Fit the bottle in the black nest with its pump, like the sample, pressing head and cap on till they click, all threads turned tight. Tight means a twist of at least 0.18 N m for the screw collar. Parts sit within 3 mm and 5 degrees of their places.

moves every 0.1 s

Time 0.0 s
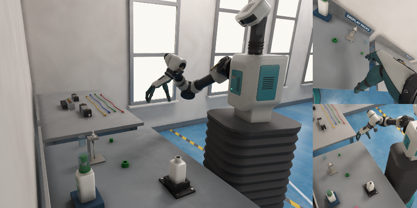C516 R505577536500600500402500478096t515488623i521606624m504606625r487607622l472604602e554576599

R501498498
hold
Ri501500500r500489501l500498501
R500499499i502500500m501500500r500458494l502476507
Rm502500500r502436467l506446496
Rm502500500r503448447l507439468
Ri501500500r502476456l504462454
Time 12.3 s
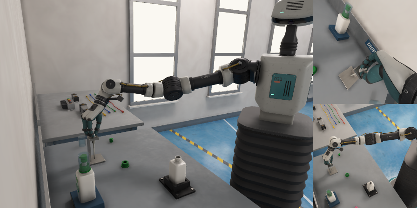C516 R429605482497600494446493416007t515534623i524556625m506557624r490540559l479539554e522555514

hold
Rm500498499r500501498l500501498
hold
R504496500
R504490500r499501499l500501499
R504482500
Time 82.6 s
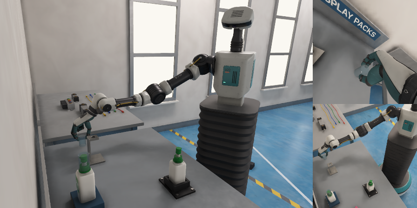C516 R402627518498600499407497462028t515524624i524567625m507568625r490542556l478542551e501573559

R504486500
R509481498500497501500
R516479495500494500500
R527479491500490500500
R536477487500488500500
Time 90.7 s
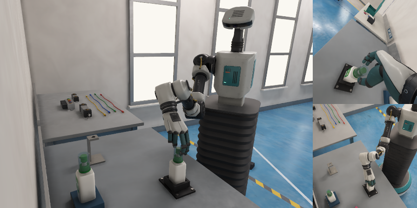C516 R523596436502600497537497407055t515512624i524582625m506582626r490541565l478540557e551583517

R501469501
R501460501
R501456501
R502460500
R502471500
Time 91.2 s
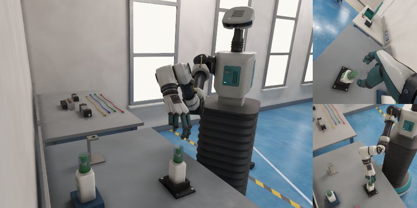C516 R523580436501600497537497407061t515508624i524585625m506585626r490541566l479539559e549575512

R502483500
hold
hold
hold
hold
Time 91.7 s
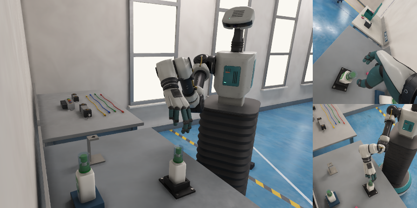C516 R523575436502600497537497407062t515508624i524585625m506585626r490541566l479539559e548573510

hold
hold
hold
hold
hold
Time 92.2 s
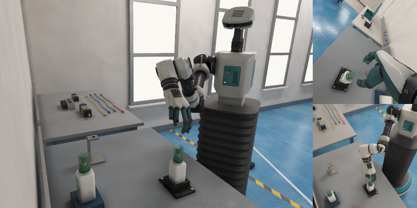C516 R523575436502600497537497407062t515508624i524585625m506585626r490541566l479539559e548573510

done
